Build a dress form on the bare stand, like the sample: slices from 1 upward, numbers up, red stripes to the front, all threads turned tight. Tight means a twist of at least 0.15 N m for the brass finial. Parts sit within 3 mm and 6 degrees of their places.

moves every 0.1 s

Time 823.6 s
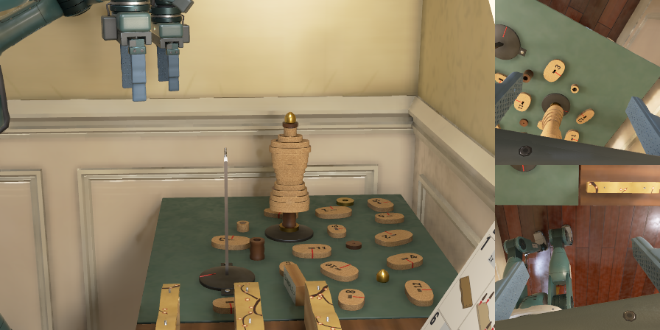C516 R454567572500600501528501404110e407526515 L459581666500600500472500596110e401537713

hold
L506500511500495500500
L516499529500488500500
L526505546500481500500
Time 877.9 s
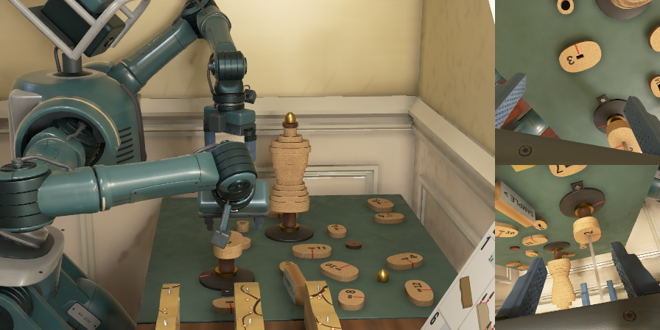C516 R495625576500568574400500499069e424592513 L490625663500600500573500431104e473552734

hold
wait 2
R500497500e500497500 L500497500e500497500
R500490500e500490500 L500490500e500490500
R500481500e500482500 L500481500e500482500
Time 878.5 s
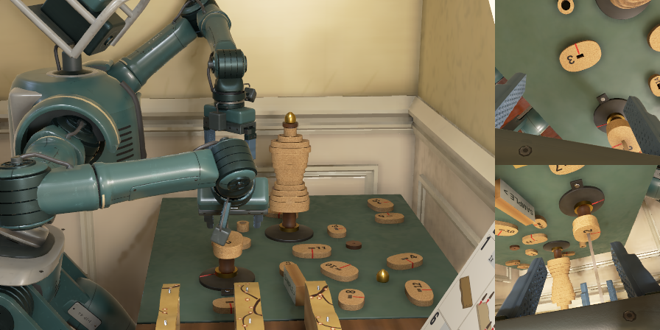C516 R494624576500568574400500499069e424590513 L490624663500600500573500431104e473550734

R500475500e500478500 L500475500e499477500
R500474500e501478500 L500473500e499476500
R500475500e501478500 L500474500e499477500
R500477500e500478500 L500477500e500478500
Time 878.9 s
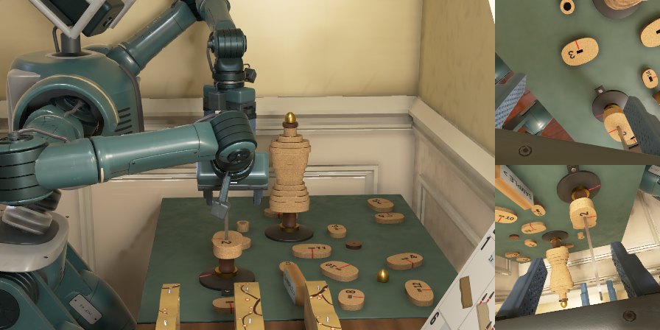C516 R494612576500568574400501499069e424581513 L490612663500600500573500431104e472540734

R500481500e500478500 L500482500e501479500
R501486500e500479500 L500487500e502482499
R500495500
hold
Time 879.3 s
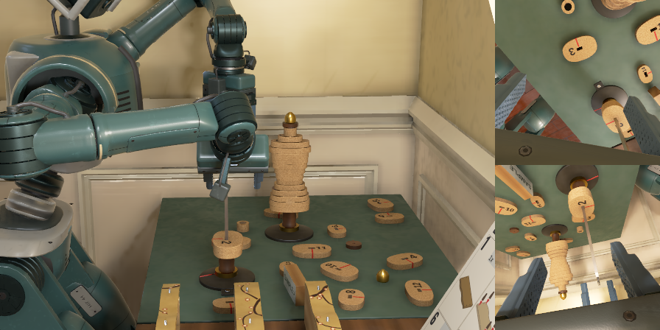C516 R495606576500568574400501499069e424573513 L490607663500600500573500431104e473533734

hold
hold
hold
L497496493500512500497
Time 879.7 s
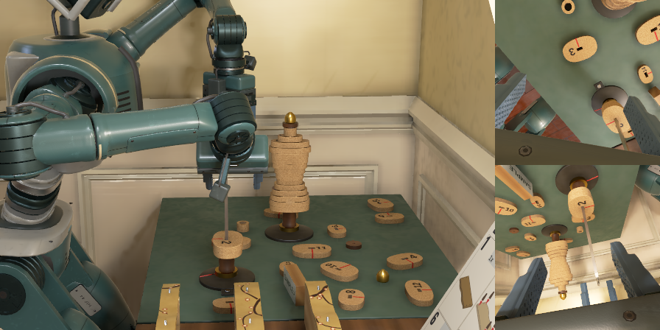C516 R494606576500568574400500499069e424574513 L490607663500600500572500431104e473534734

L495495486500524500500
L493503483500533500500
L493514484500538500500
L494523489500540500500
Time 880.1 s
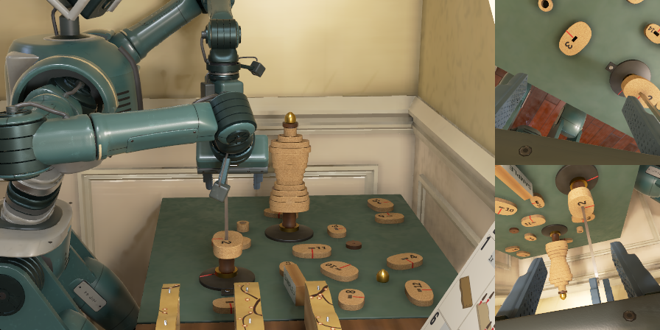C516 R494606576500568574400500499069e423574513 L488609656500600500530500405101e477537729

L496527494500539500500
L498530499499539500500
L500531502499539500500e511521501
L501532504500539500500e509520502
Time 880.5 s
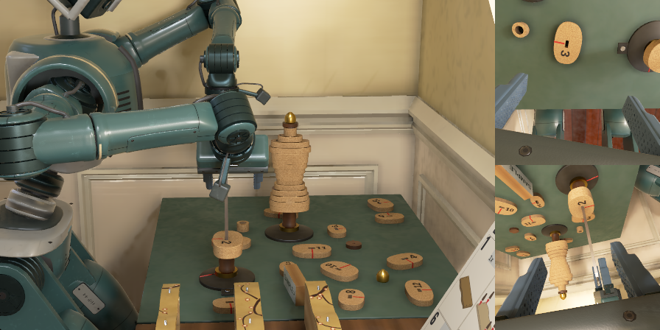C516 R494606576500568574400501499069e424573513 L487622656500600500475500403101e483546728

L501532505500539500500e508520502
L501532506500539500500
L503532507500539500500
L503533507500539500500
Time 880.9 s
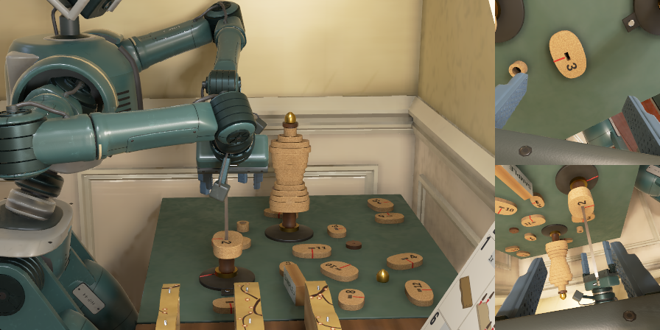C516 R494606576500568574400501499069e424573513 L488636659500600501427500432101e486555729

L504533506499539500500
L504534506500539500500
L505535506500538499500
L505537506500537499500e504519498
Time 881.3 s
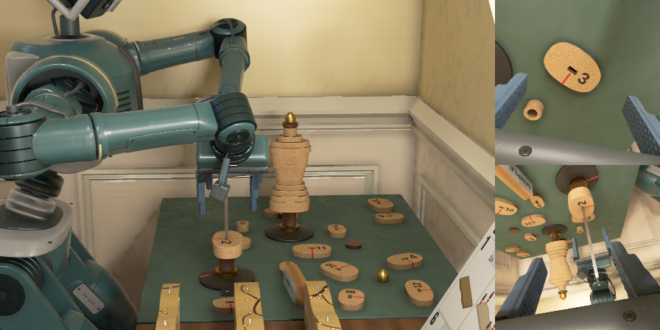C516 R494606576500568574400500499069e423573513 L490650661500600501402501480101e488565730

L505537505499535500500e503518498
L504529503500527500500
L502519501500517500500
L501508500500508500500
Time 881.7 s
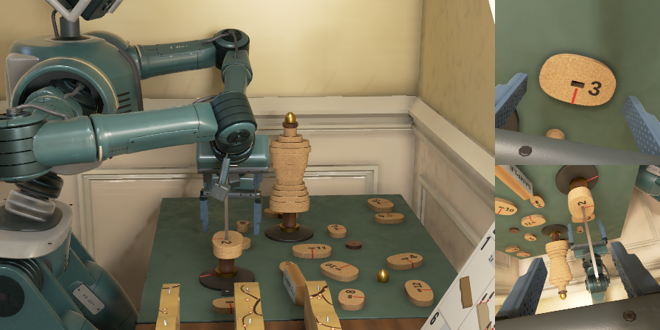C516 R494606576500568574400500499069e424574513 L491661662500600500401500513101e489571729

L500503500500503500500
hold
hold
L500505500
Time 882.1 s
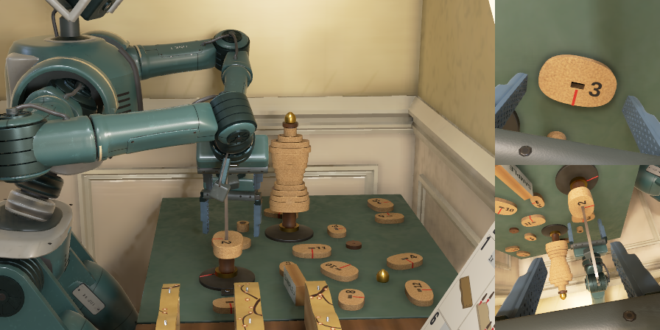C516 R494606576500568574400500499069e424574513 L491662662500600500401500516101e490572728

L500510501
L500512501
L500509500
hold
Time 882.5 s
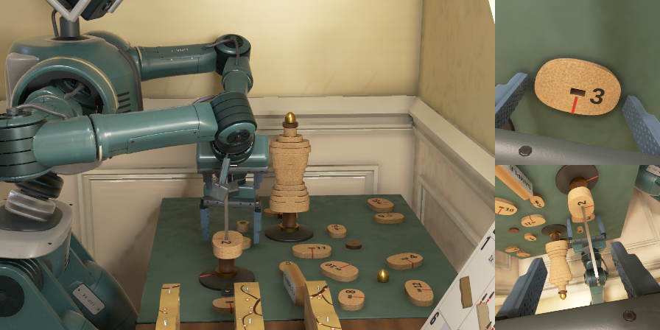C516 R494606576500568574400500499069e424574513 L491666662500600500401500516101e490574728

hold
hold
L500500500500500500482
hold
hold
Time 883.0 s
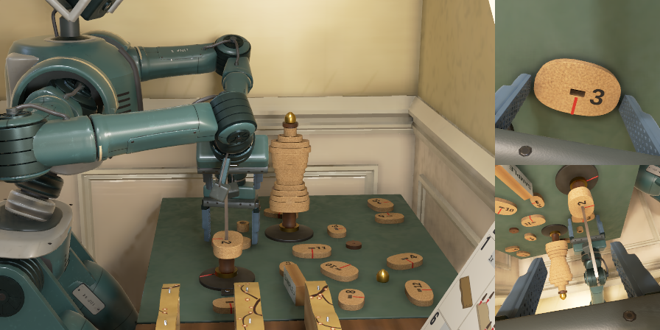C516 R494606576500568574400500499069e424574513 L491666662500600500401500516090e490575728

hold
hold
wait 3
L500493500500499500500
L500484498500496500500
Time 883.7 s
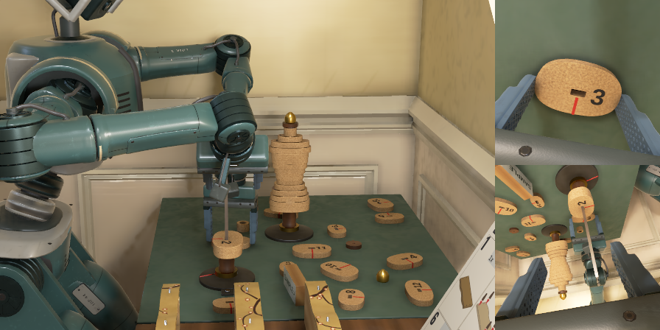C516 R494606576500568574400500499069e424574513 L491665662500600500401500515085e490574728

L497470491500487500500
L493459483500477500500
L490453479500471500500
L488452478500468500500e499470486
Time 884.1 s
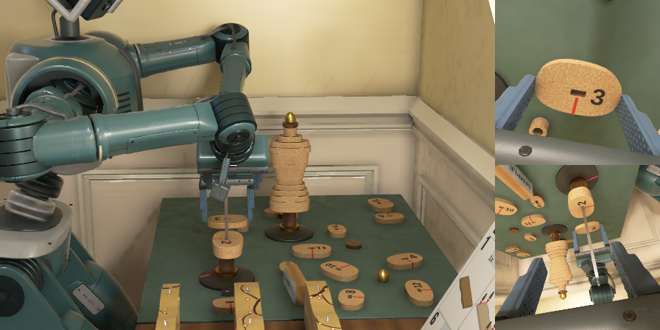C516 R494606576500568574400500499069e424574513 L489650657500600500401500487085e490566726

L487452479500467500500
L486453479500466500500
L487454479500466500500
L488455478500466500500
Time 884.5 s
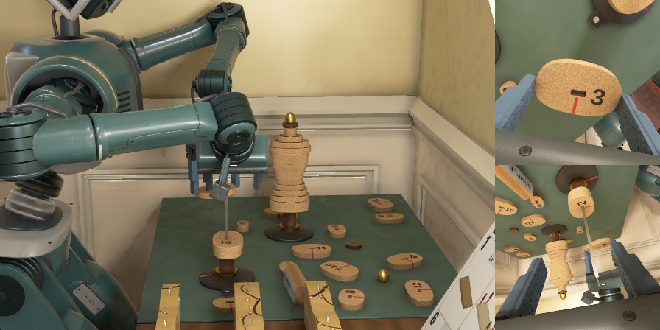C516 R494606576500568574400500499069e424574513 L483630648501600500418501442085e488554720

L489455477500465500500
L491455476500465500500
L494455473500465501500
L497456470500466501500
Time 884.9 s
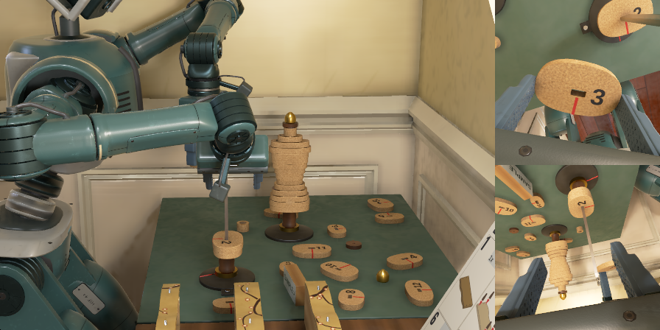C516 R494606576500568574400500499069e424574513 L479611638501600500456500410085e484542711

L502460467500467500500
L506466466500470500500
L507478473500478500500
L507490482500487500500
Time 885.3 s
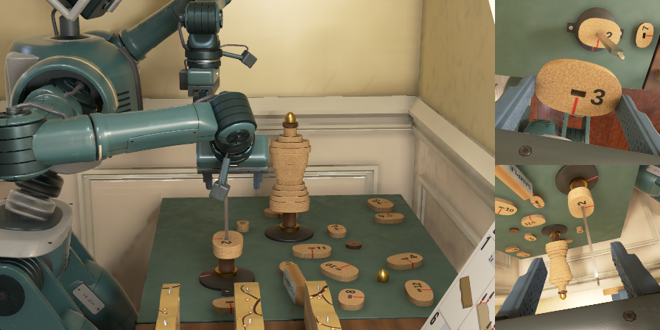C516 R494606576500568574400500499069e424574513 L480597624500600501496501400085e480534699

L505498492499494500500
L503500497
hold
hold
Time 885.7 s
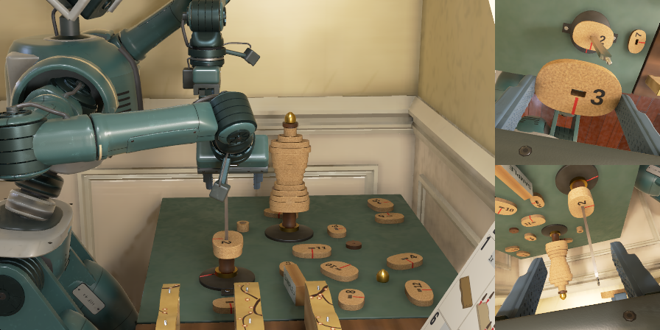C516 R494606576500568574400500499069e424574513 L482596622500600500502500400085e479534697

L506501495
L512501490
L516502486
L516504486
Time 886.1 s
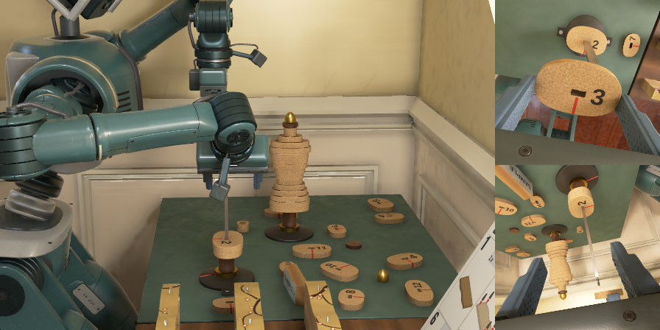C516 R494606576500568574400500499069e424574513 L486596619500600500501500400085e480536694

L512505489
L508505493
hold
hold
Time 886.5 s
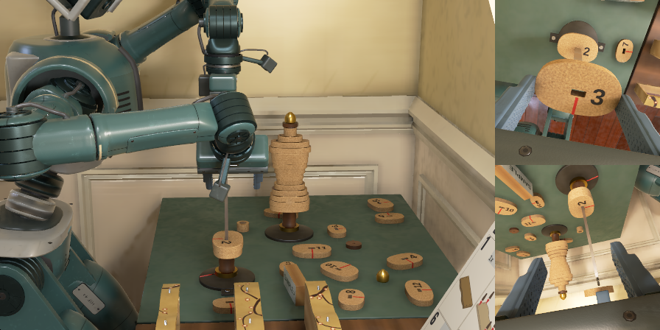C516 R494606576500568574400500499069e424574513 L489598615500600500501500400085e481538690

L500500500
hold
L500501500
L500502500
L500504500
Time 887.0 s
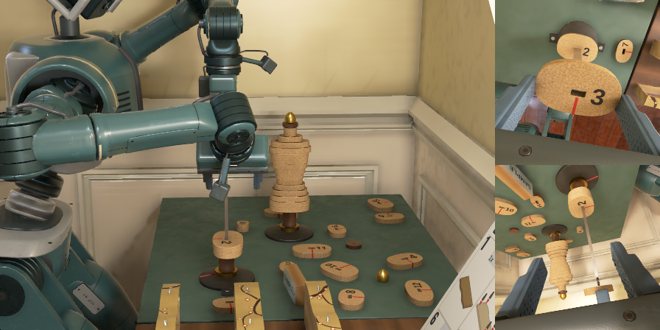C516 R494606576500568574400500499069e424574513 L489599615500600500501500400085e481538690

L500505500
L500505500501500500500
hold
hold
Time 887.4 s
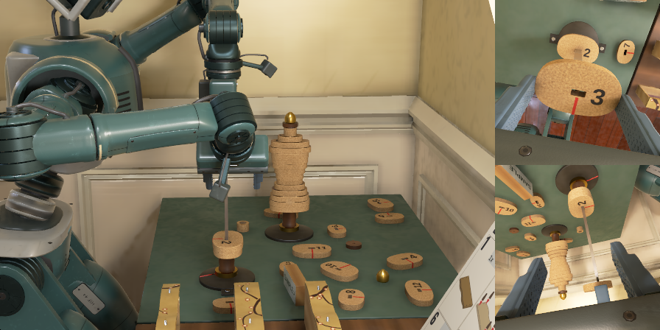C516 R494606576500568574400500499069e424574513 L489600615500600500501500400085e481539689

hold
L500505500
L500510500
L500514500
L500514500
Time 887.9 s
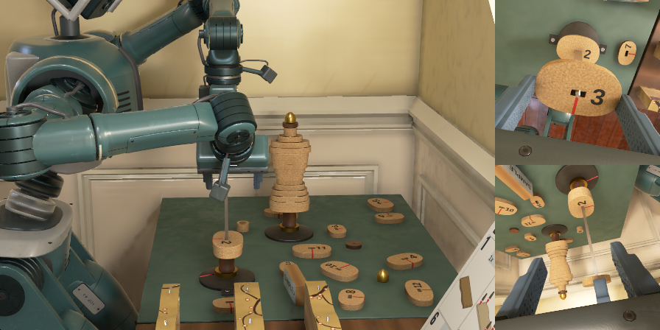C516 R494606576500568574400500499069e424574513 L490604615500600500501500400086e482540689

L500515500
L499518500500500501500
L500511500500500507500
L500503500499500513500
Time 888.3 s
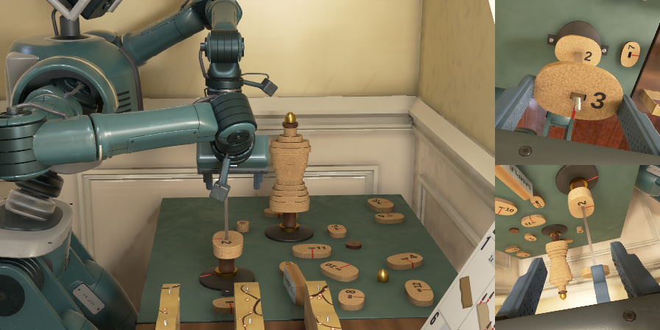C516 R494606576500568574400500499069e424574513 L489609615499600500501500400085e483543689

L500500500499500516500
L500500500500500517500
L501500500500500517500
L501499500500500517500
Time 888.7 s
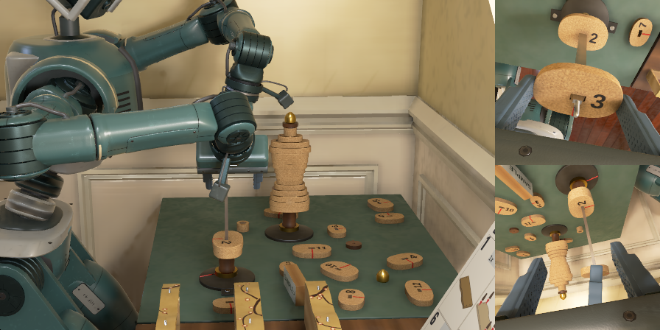C516 R494606576500568574400501499069e424574513 L489609615473596500502501400085e487551688

L501499500499500516500
L501499500499500516500
L502500500499500516500
L502503500500500515500
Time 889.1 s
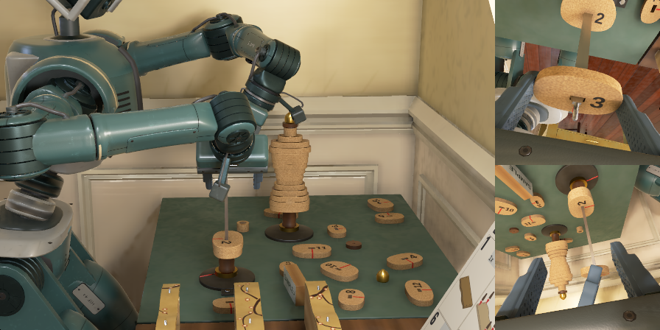C516 R494606576500568574400501499069e424574513 L489609615450587499501500400085e489560686

L502517500500500507500
L502534500500500498500
L501546501
L500550500
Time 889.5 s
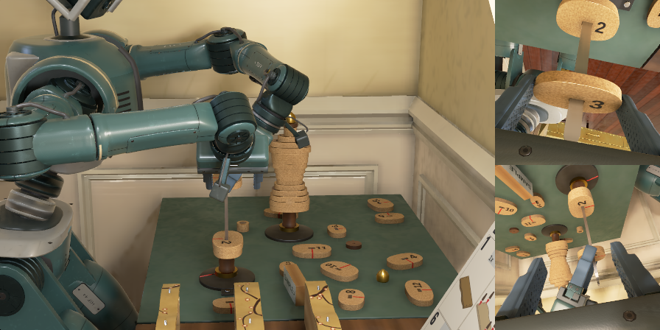C516 R494606576500568574400500499069e424574513 L490620616447585499501500400085e490567685

L500550500e502522496
L500547500
L500536500
L500526500
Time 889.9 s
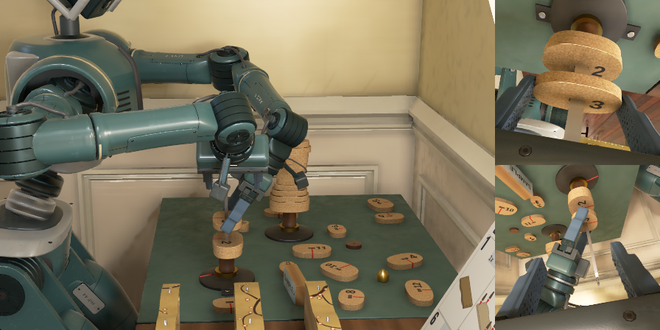C516 R494606576500568574400500499069e424573513 L490639616447585499501500400085e491576683

L500515500
L500509500500500500517
L500504500
L500502500
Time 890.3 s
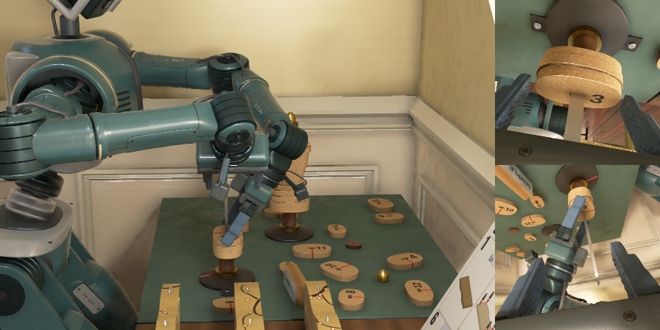C516 R494606576500568574400500499069e424573513 L490644616447585499501500400099e490579683

hold
hold
hold
L505491501500500499500
L512482503500500498500
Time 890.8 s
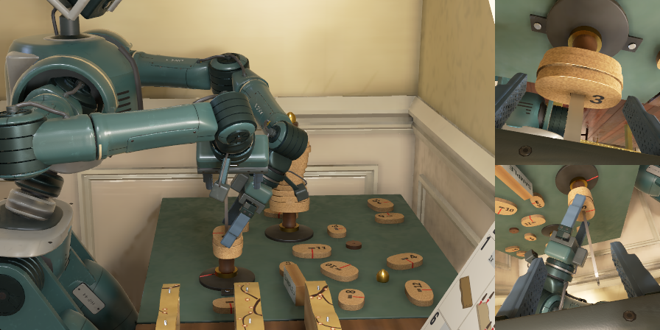C516 R494606576500568574400500499069e424573513 L490643616447585500501500400102e490578683

L527476513500500496500
R502501502 L540476524500500493500
R514503512499500500500 L551480534500500490500
R528506524498501500500 L555485539501500489500
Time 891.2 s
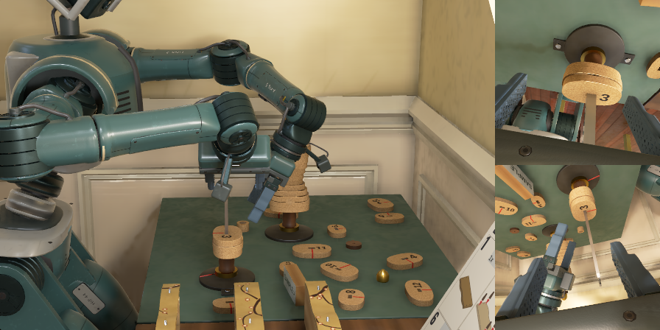C516 R496607578500568573400500499069e426575513 L505634624456590499501500400102e491571688

R539513533497504500500 L557489543501500488500
R545519537496508500500 L557491545500500487500
R548523536494512500500e548526517 L555493547500500487500
R549527533493515500500e545520520 L553495548501500488500
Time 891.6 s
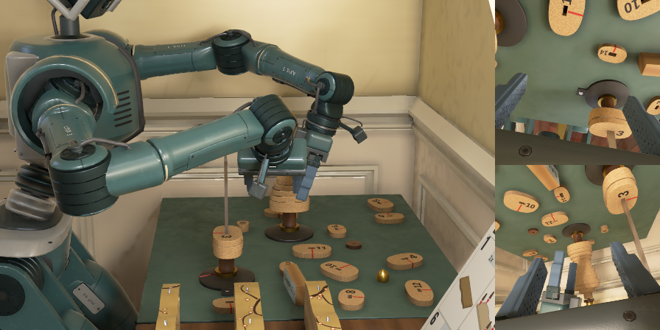C516 R512612590504571570400500506069e447588518 L526630640470595499502500400102e492567697

R550531530493518501500e540517521 L550496551501500488500
R549534527493519501500 L547496553500500488500
R550535524492521502500 L543496557500500489500
R549536521492522502500 L538497560500500491500
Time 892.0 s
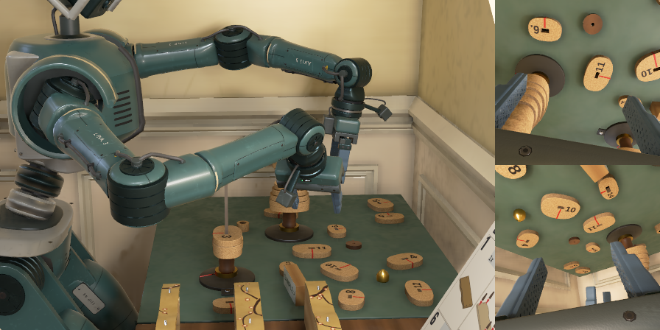C516 R535627603520579558406499534069e464595528 L549628665488599500502500400102e493566706

R549538521492523503500 L532497563501500492500
R548538522492523503500 L526497565501500493500
R547536524493523504500 L520496565500500494500
R547534526494522504500 L515496564500500495500
